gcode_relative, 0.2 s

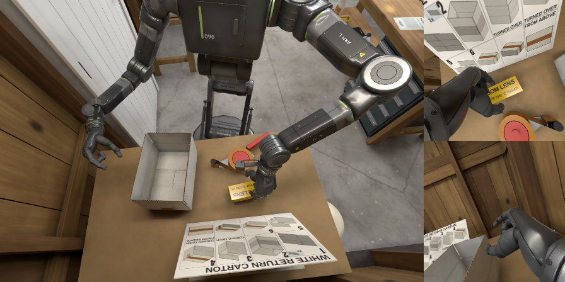R 531 -291 243, 38 87 -31, 87 -23 43, 34, tips 15 13 124, 15 80 125, 6 44 74, -10 40 66, -21 39 60. L 480 194 135, -24 -34 -91, -83 -42 37, 34, tips 15 -13 124, 15 -81 125, 6 -43 74, -10 -40 66, -22 -39 60. Base. Camera 694 134 874, -43 -14 -89, -23 97 -4

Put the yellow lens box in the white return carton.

T1 G91 G1 X-0.2 Y0.3 Z0.9 A-0.3 B-0.7 C-0.5 S33.6
T2 G91 G1 X0.0 Y0.7 Z-2.9 A-0.1 B-0.4 C-0.5 S33.8
